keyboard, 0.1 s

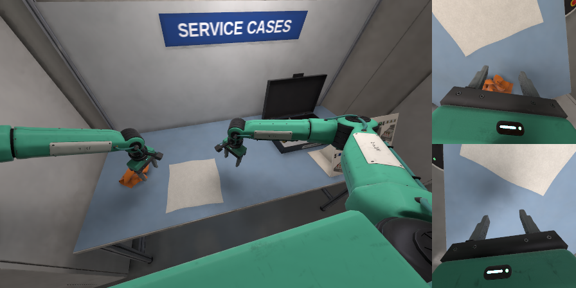R 83 590 457, -2 100 1, -69 -2 73, 67. L -311 579 376, -1 100 0, -39 0 -92, 68. Base. Head -14 46. Camera 720, 0 72 69, 100 0 0

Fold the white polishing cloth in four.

R> a9 f4 s4 e4 L> d8 f6 q4
